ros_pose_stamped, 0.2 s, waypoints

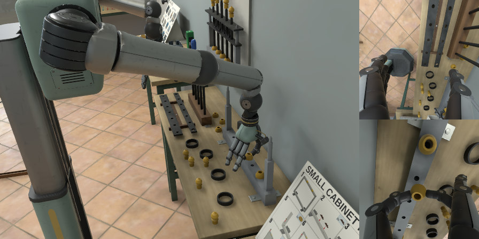R 580 -3 856, -4 -1 -100, -92 -38 4, 25, tips 0 -23 129, 23 84 143, 0 19 131, -23 79 145. L 332 444 1031, 0 0 -100, 100 1 0, 126, tips 0 76 145, 23 -74 147, 0 -74 147, -23 -74 147. Base. Camera 178 -1009 1618, 14 87 -48, 98 -20 -8
right_pose: {position: {x: 0.5801, y: -0.0028, z: 0.8558}, orientation: {x: 0.830, y: -0.557, z: -0.013, w: 0.016}}
right_gripper: {position: 0.0248}
right_thumb: {thumb_x: 0.0000, thumb_y: -0.0232, thumb_z: 0.1295}
right_index: {index_x: 0.0230, index_y: 0.0839, index_z: 0.1431}
right_middle: {middle_x: 0.0000, middle_y: 0.0193, middle_z: 0.1310}
right_ring: {ring_x: -0.0230, ring_y: 0.0786, ring_z: 0.1452}
left_pose: {position: {x: 0.3323, y: 0.4442, z: 1.0309}, orientation: {x: -0.704, y: -0.710, z: -0.002, w: 0.000}}
left_gripper: {position: 0.1261}
left_thumb: {thumb_x: 0.0000, thumb_y: 0.0757, thumb_z: 0.1449}
left_index: {index_x: 0.0230, index_y: -0.0741, index_z: 0.1465}
left_middle: {middle_x: 0.0000, middle_y: -0.0741, middle_z: 0.1465}
left_ring: {ring_x: -0.0230, ring_y: -0.0741, ring_z: 0.1465}
base: {forward: 0.0000, left: 0.0000, turn_left: 0.000}

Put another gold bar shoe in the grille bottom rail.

right_pose: {position: {x: 0.5851, y: -0.0114, z: 0.8502}, orientation: {x: 0.830, y: -0.557, z: -0.013, w: 0.017}}
right_gripper: {position: 0.0103}
right_thumb: {thumb_x: 0.0000, thumb_y: -0.0152, thumb_z: 0.1259}
right_index: {index_x: 0.0230, index_y: 0.0889, index_z: 0.1397}
right_middle: {middle_x: 0.0000, middle_y: 0.0077, middle_z: 0.1260}
right_ring: {ring_x: -0.0230, ring_y: 0.0794, ring_z: 0.1447}
left_pose: {position: {x: 0.3321, y: 0.4448, z: 1.0307}, orientation: {x: -0.704, y: -0.710, z: -0.002, w: 0.000}}
base: {forward: 0.0001, left: -0.0001, turn_left: 0.000}
